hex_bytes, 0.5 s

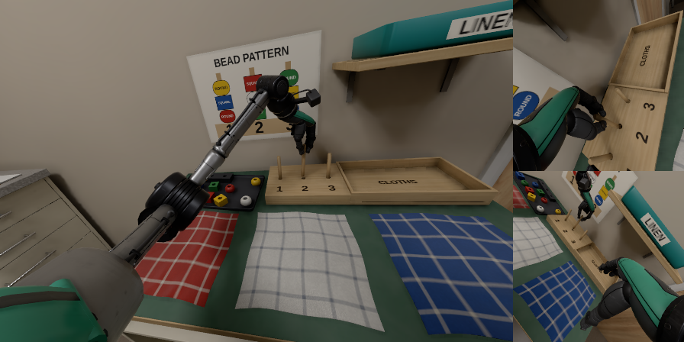R 365 116 150, 4 100 8, -20 -7 98, 96, tips 15 -12 123, 21 106 124, 4 106 125, -13 107 122, -28 104 102. L 119 233 502, -1 100 0, -76 -1 -64, 5, tips 15 -36 124, 24 -55 125, 7 -57 125, -10 -41 61, -22 -40 56. Base. Head 32 17. Camera 381, -7 50 86, 99 14 0

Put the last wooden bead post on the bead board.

8008008008008008000008008008008008008008008008008008008008008008007F97F688F800800800FFF8007C27F28048197F97F48197F27FA7EB7CF7F97EF7D9800800800800800
